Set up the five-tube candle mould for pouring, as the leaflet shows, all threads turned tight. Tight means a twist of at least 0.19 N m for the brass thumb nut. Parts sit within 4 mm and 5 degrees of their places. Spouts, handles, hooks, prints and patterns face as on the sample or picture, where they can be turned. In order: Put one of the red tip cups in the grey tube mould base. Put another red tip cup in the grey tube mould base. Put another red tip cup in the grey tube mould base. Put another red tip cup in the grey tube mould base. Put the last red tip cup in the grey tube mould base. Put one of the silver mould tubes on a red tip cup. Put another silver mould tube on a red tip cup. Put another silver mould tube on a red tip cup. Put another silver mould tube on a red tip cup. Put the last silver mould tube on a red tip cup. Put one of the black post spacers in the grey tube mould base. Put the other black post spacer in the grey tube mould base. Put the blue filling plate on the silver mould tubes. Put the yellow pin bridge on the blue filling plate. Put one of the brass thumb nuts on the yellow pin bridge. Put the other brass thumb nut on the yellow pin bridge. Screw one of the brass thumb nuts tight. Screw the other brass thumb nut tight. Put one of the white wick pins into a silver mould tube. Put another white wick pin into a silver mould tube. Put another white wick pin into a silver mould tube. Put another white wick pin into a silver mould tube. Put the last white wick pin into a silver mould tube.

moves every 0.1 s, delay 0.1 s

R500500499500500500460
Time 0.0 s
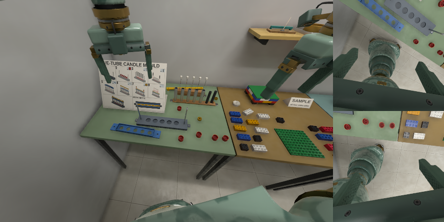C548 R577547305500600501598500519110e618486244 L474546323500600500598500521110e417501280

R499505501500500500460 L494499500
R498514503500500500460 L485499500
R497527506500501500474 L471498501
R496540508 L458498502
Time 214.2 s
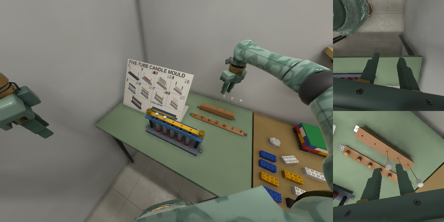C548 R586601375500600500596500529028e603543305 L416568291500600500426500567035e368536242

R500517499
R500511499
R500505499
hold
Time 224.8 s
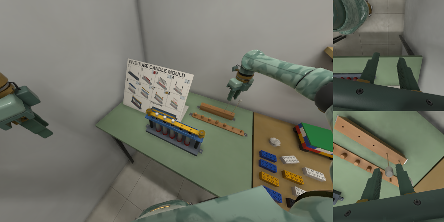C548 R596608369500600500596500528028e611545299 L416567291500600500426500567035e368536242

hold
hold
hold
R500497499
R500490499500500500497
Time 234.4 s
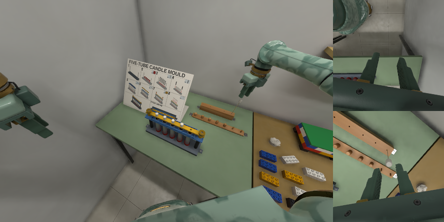C548 R605599364500600500596500529028e618540293 L416567291500600500426500567035e368536242

R500520499
R500516499
R500511499
R500506499
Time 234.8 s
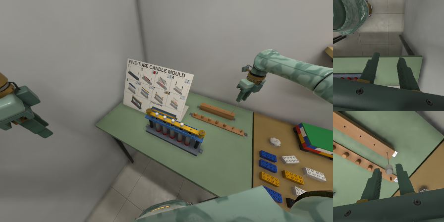C548 R605606364500600500596500529028e617543293 L416567291500600500426500567035e368536242

hold
hold
R500499500500500500482
hold
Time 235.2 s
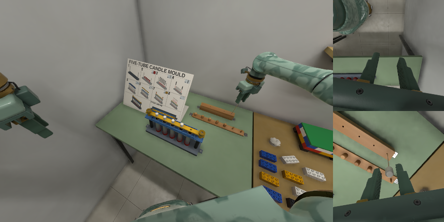C548 R605608364500600500596500529028e617544293 L416567291500600500426500567035e368536242

hold
hold
R501498500
R501490500500500500497
R500480499500500500506
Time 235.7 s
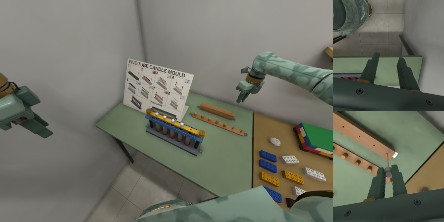C548 R605607364500600500596500529013e617543293 L416567291500600500426500567035e368536242

R497467498
R492458495
R478463487e505483495
R464473479
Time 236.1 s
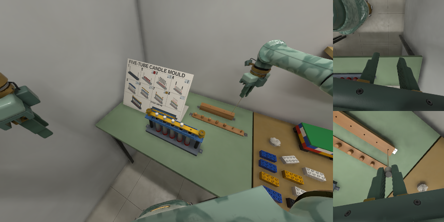C548 R603593362500600501596500529013e619537291 L416567291500600500426500567035e368536242

R456480474
R454482474
R454483474
R454483473500500500500
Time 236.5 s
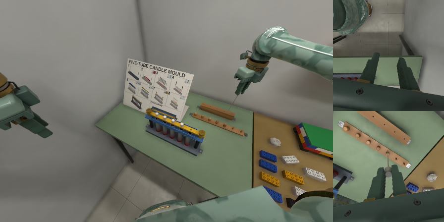C548 R587585353500600500596500529013e620534289 L416567291500600500426500567035e368535242

R454483473
R453483473
R453483473
R453483473
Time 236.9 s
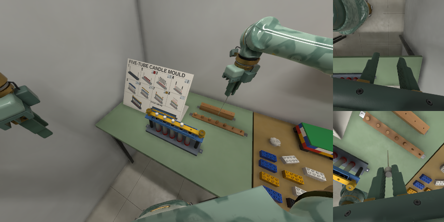C548 R567577342500600501596499529013e618530291 L416567291500600500426500567035e368535242

R453483473
R453483473
R453485473500500501500
R454488473
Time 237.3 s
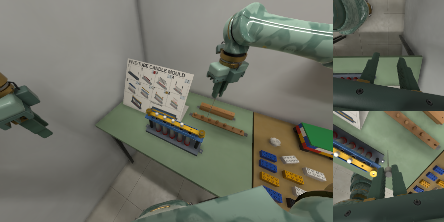C548 R548570331501600500596499529013e611523297 L416567291500600500426500567035e368535242

R460492476
R466495480
R475499486
R484500490
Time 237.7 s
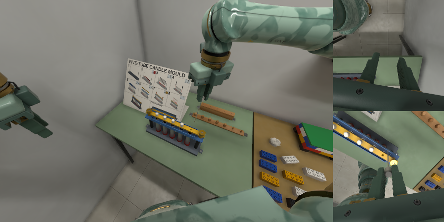C548 R531567321500600500596500529013e600516303 L416567291500600500426500567035e368535242

R493500495
hold
hold
R502505495500501499500
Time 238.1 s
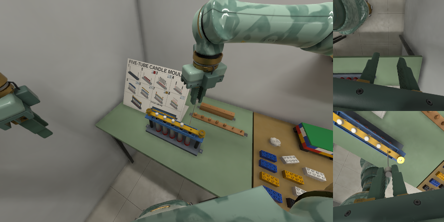C548 R526567318500600500596500529013e597515305 L416567291500600500426500567035e368535242

R503510491500501498500
R503512493
R502512496
R501514498
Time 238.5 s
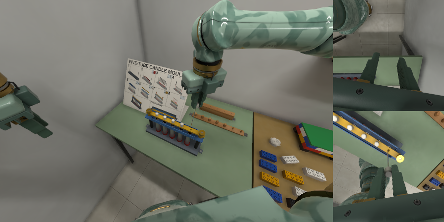C548 R527570316502600500596499528013e598516305 L416567291500600500426500567035e368535242

R500518499
R500526500
R500535500
R501540500500499500500
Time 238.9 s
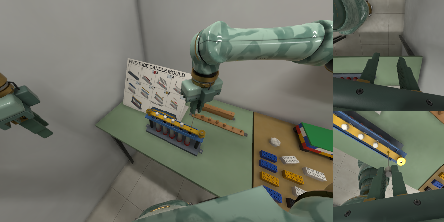C548 R527580316502600499596499528013e598524307 L416567291500600500426500567035e368535242

R501541500
R501537500
R500532499
R500525499
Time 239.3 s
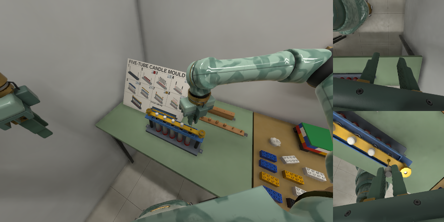C548 R528595316502600499596499529013e598531308 L416567291500600500426500567035e368535242

R500518500
R500512500
R500509499
R500505499
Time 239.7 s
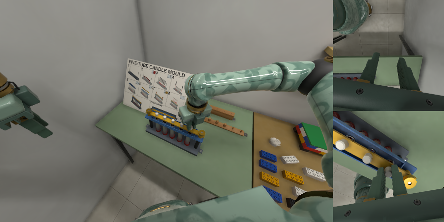C548 R528604316502600499596499529013e597537308 L416567291500600500426500567035e368535242

hold
R499501500
hold
R500500500
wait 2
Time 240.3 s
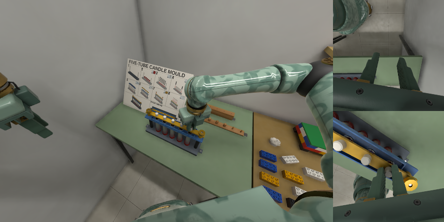C548 R528606316502600499596499529013e597538308 L416567291500600500426500567035e368535242

hold
R500499499500500500510
R500499499500500500508
hold
R500500500
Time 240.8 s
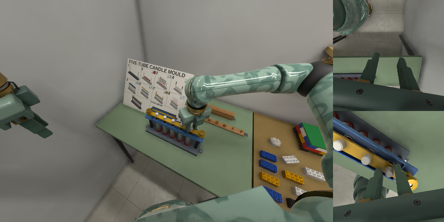C548 R528605316502600499596499529021e598538308 L416567291500600500426500567035e368535242

R500499500
R500494500
R499486500
R499474499
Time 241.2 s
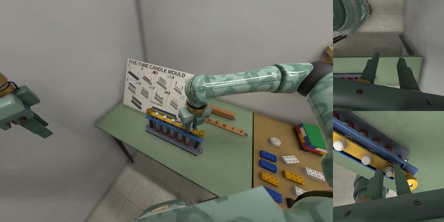C548 R528605316502600499596499529021e597537308 L416567291500600500426500567035e368535242

R499463496
R497460489
R494461481500500500539
R494467478
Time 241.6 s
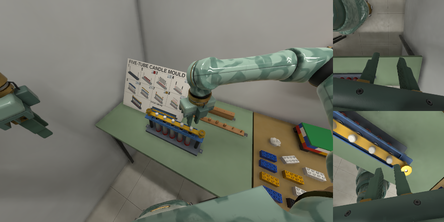C548 R527589313501600500596499529021e597525307 L416567291500600500426500567035e368535242

R494475479
R495483483
R497488489
R499494494
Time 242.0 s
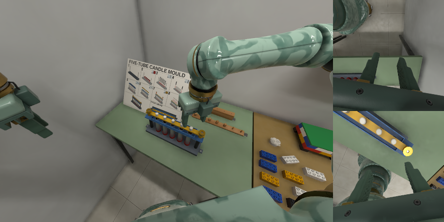C548 R525580305502600500596498529060e596519307 L416567291500600500426500567035e368535242

hold
R500500499
hold
hold
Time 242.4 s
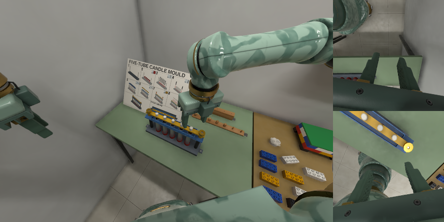C548 R524578304502600500596499529060e595517306 L416567291500600500426500567035e368535242

hold
hold
hold
hold
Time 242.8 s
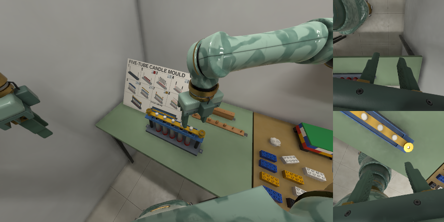C548 R524578304502600499596499529060e595517306 L416567291500600500426500567035e368535242

hold
hold
hold
hold
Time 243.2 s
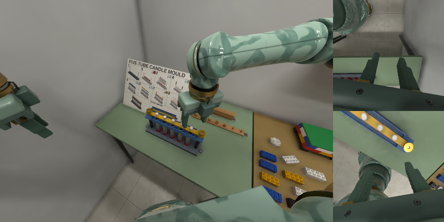C548 R524578304502600499596499529060e595517306 L416567291500600500426500567035e368535242

done
